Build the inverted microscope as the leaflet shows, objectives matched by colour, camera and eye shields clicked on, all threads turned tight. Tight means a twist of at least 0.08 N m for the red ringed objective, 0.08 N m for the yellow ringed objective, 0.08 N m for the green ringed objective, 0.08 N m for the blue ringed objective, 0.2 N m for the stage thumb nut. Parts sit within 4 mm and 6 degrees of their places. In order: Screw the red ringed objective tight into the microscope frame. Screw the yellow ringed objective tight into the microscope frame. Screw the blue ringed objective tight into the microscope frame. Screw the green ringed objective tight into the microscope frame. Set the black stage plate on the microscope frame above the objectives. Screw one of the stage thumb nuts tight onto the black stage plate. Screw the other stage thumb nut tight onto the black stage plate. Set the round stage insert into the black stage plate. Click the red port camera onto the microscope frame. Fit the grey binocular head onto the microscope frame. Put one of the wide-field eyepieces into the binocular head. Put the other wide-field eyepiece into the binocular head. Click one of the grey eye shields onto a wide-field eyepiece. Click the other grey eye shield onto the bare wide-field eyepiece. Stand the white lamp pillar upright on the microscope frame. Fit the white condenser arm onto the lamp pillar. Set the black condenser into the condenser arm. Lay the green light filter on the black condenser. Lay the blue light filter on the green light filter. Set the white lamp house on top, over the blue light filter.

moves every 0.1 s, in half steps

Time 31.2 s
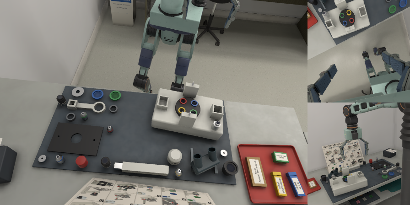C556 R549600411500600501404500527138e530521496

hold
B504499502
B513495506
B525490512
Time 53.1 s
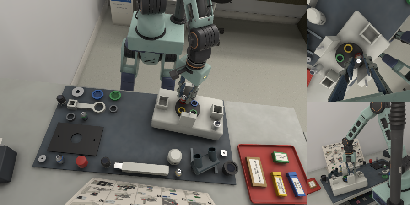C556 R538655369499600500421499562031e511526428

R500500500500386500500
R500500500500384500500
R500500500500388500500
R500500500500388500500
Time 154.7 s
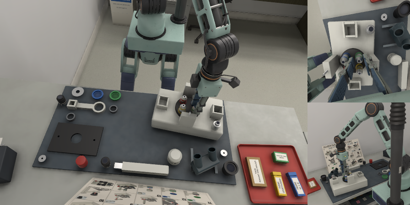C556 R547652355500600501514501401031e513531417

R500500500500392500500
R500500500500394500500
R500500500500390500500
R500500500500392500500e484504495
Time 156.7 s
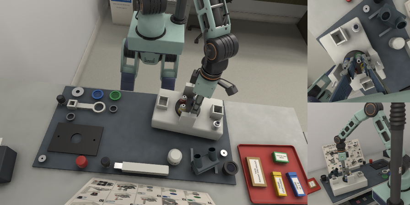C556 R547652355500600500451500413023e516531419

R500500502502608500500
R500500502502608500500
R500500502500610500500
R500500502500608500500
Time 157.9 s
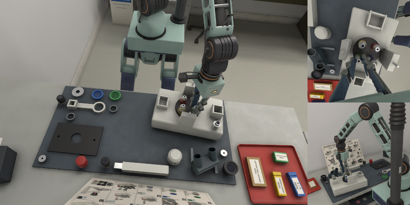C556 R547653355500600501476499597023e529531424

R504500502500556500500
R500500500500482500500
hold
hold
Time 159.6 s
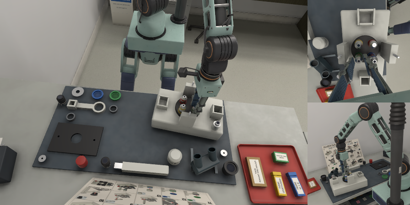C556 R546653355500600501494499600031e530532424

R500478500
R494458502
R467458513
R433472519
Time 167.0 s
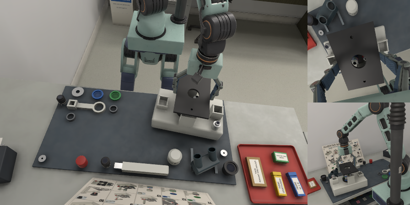C556 R542642362500600501402500519123e517525432

hold
R498498500
R498500500
R500504500
R500506500
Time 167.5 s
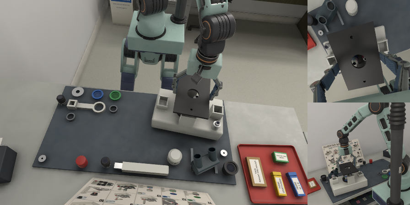C556 R542642362500600501402500519123e517525431

R500506500
R500506500
R500506500
R500506500
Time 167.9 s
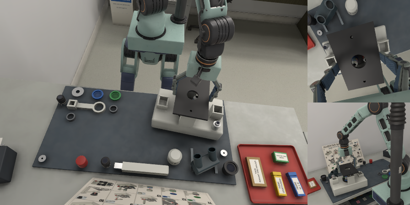C556 R542644362500600501402499519123e517526430

R500506500
R500506500
R500508500
R500508500
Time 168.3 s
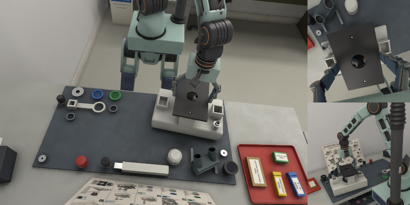C556 R542647362500600501402500519123e518526429

R500508500
R500506500
R500506500
R500508502
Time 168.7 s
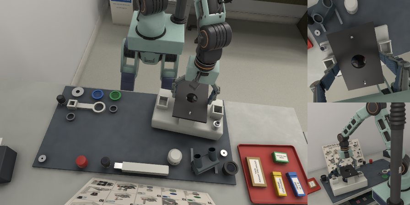C556 R542649362500600501402499519123e518527428

R500506502
R500498500
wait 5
R500500500500500500515
hold
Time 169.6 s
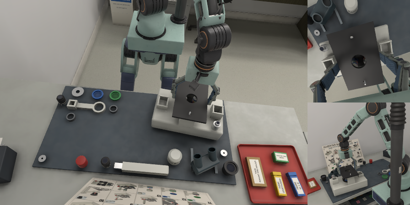C556 R542649362500600501402499519124e519527428

hold
R498500502
hold
R500500500
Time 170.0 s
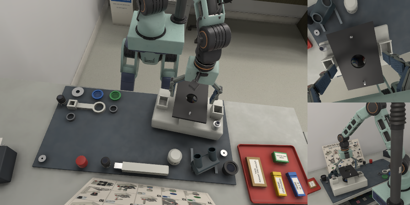C556 R542649362500600501402500519138e518527428

hold
hold
R504478496500494500500
R511456485500486500500
R531446461498476498500
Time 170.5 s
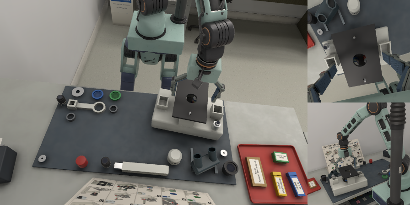C556 R543645361500600501401500514138e518526429

R549448438498464498470
R560460423498454498500
R566474419496448496460
R568492417494444496460
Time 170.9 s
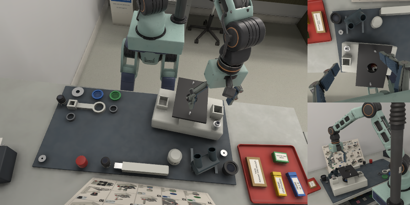C556 R554636347501600499401501486126e522531420

R568510417494442496460
R566538421494440496460
R557562431492442497460
R544582448492446497462
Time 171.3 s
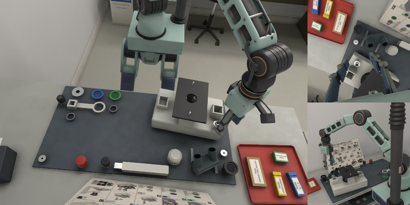C556 R570643328505600497420502440062e528544404

R533596463492450497500
R522594476494462496500
R513580487494474498500
R508562493496486498500
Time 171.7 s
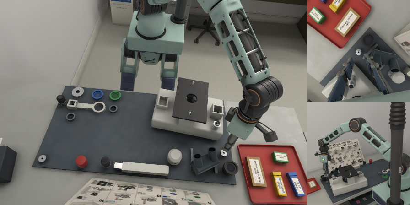C556 R575662322507600495442500419038e530555394

R504544498498494498500
R500522500
hold
hold
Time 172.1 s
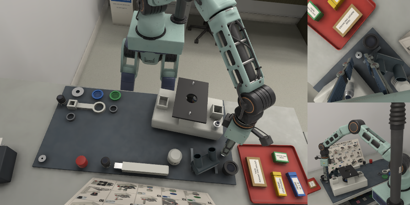C556 R576668321508600495444500417038e531557392

hold
R502516498
R504534498
R504544498
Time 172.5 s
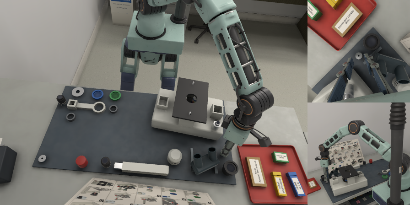C556 R576672321508600495444500417038e531559391

R504544498
R504538498
R502528498
R500514500
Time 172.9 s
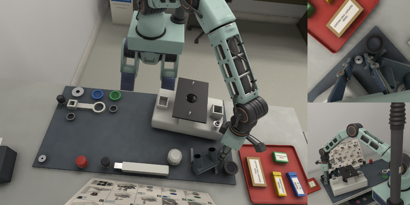C556 R577679321508600495444500417038e533564389

hold
hold
R502500500500500500483
hold
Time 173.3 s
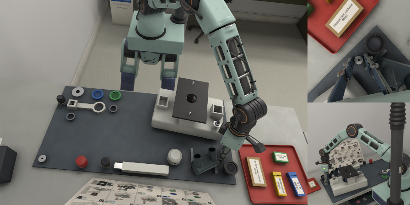C556 R577680321508600495444500417032e533564388

R500500500
hold
hold
R500500500500500500493
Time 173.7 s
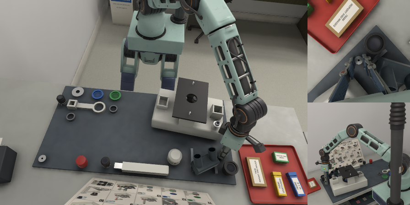C556 R577680321508600495444500417026e533564388

R500500500500500500504
hold
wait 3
R502476500500496500500
R502450502500490500500
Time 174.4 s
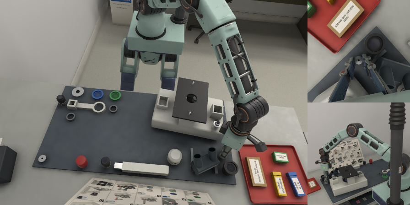C556 R577677321508600495446500416026e533563389

R507424511500474502500
R510410523500454504500
R498406532500440504500
R483408537502432504500
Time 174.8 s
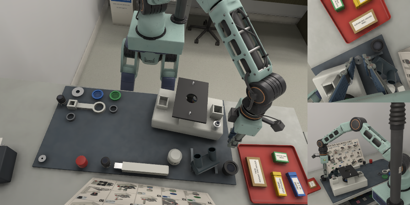C556 R578657326508600498480499402026e528554394

R467420537502430504500
R456430533502428502500
R446442532502430502500
R438448531504428502500
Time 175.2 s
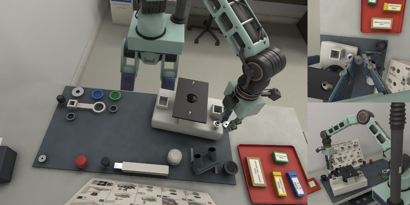C556 R569644333507600502527500404026e518544400

R430452531504428500500
R424458530504430500500
R416464531502430498500
R412472529502436498500
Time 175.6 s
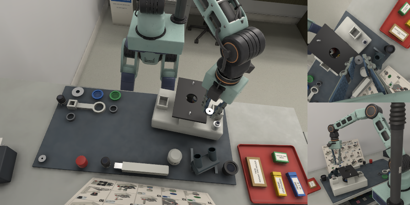C556 R550634340506600507577500437026e506537407

R418488524504448498500
R437506517504464500500
R465522509502480500500
R488528503500492500500
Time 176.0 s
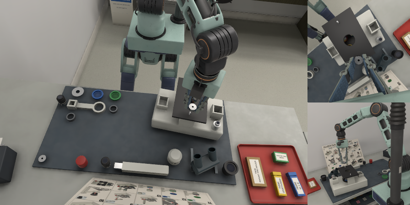C556 R539636344505599510590500456026e499534411

R498520500
R502506500
hold
hold
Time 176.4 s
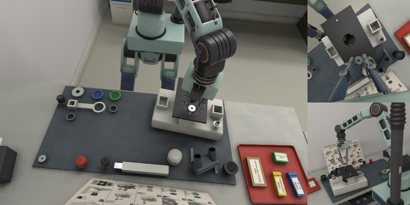C556 R539637344505599510590500456026e499535410

R500500500
R500504500
R500506500
R500508500
R500508502
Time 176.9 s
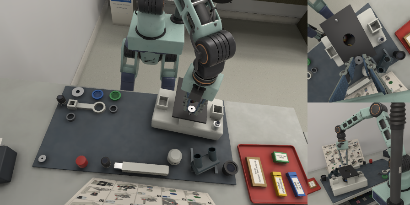C556 R539638344505599510590500456026e499535409

R500508502
R500508500
R500510498
R500510500
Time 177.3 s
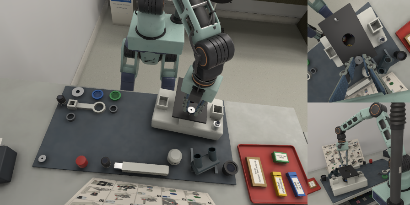C556 R539640344505599510590500456026e498536409

R500508500
R500508500
R500508500
R500508500
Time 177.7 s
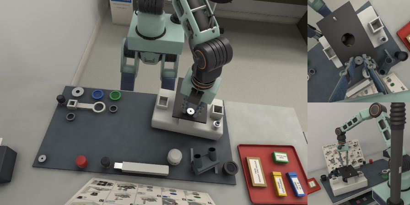C556 R539642344505599510590500456026e498536408

R500500500
hold
hold
hold
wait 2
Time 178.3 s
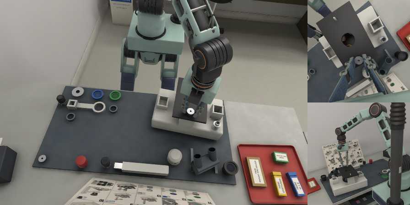C556 R539642344505599510590500456026e498536408

R502500500500500500510
R502500500500500500507
hold
hold
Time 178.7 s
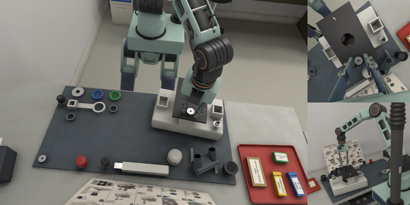C556 R539642344505599510590500456033e499536408

R498500500498496502500
R500500500490484505500
R502500502482474505500
R500500504486468505500
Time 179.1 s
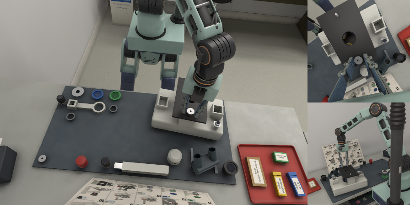C556 R539642344502600505593500464033e499534411

R500500502494470502486
R500500498500484500500
R498500500500496500500
hold
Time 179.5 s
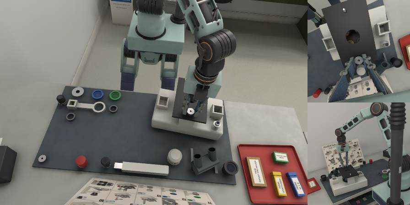C556 R539642344500600501598500480025e499533412

hold
R500500500500500500493
R500500500500510500504
R500500500500552500500
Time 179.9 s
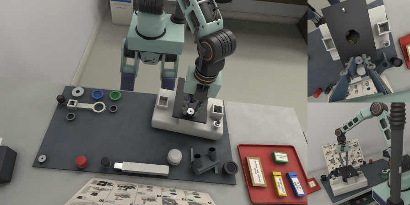C556 R539642344500600501597500477024e499533412

R502500500500596500500
R502500500500612500500
R502500500500614500500
R502500500500614500500
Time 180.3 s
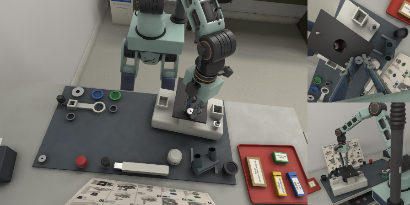C556 R539642344500600501552501415024e504532414

R502500500500614500500
R502500500500614500500
R502500500500614500500
R502500500500614500500
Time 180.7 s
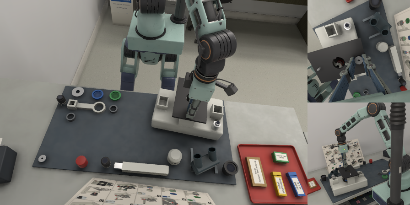C556 R539642344499600501468500405024e509531416

R502500500500614500500
R502500500500612500500
R502500500500614500500
R502500500500614500500
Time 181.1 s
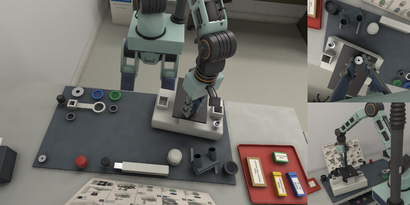C556 R539642344499600501407500463024e513531417

R502500500500612500500
R502500500500616500500
R502500500500614500500
R500500500500616500500
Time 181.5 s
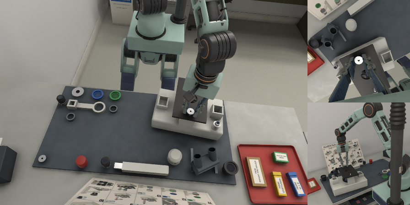C556 R539642344500600501411499546024e518531418

R500500500500616500500
R500500500500616500500
R500500500500614500500
R500500500500614500500
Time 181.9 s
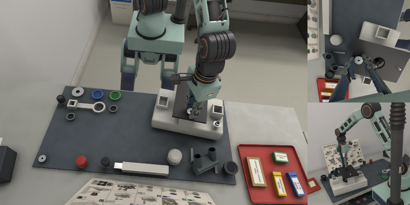C556 R539642344500600501479499598024e522531420

R500500500500616500500
R500500500500612500500
R500500500500604500500
R500500500500562500500
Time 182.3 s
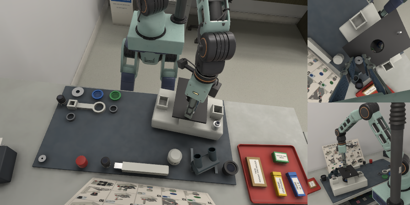C556 R539642344500600501559500581024e526532421

R500500500500520500500
hold
hold
R500500500500500500510
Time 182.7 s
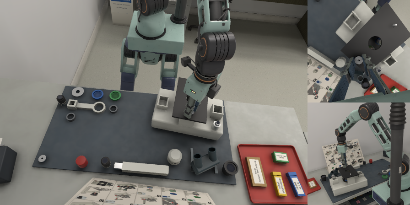C556 R539642344500600501566500575024e527532421

R500500500500500500509
hold
hold
R500500500500488500500
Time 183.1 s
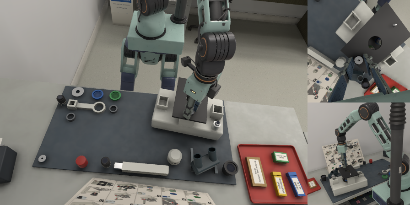C556 R539643344500600501565500576034e527532421

R500500500500446500500
R500498500500406500500
R500498500500388500500
R500500500500386500500
